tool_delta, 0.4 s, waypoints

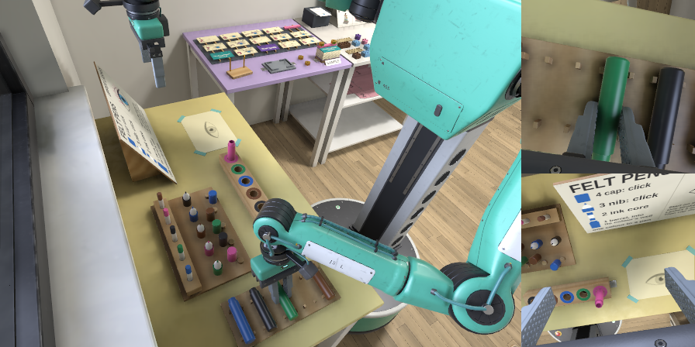R -220 390 687, 0 100 0, -46 0 89, 110. L 103 711 301, 17 94 -30, -88 1 -47, 22. Base. Camera 733, 6 72 69, 100 -8 0

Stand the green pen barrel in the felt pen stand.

L496497453498489496478 B500500500
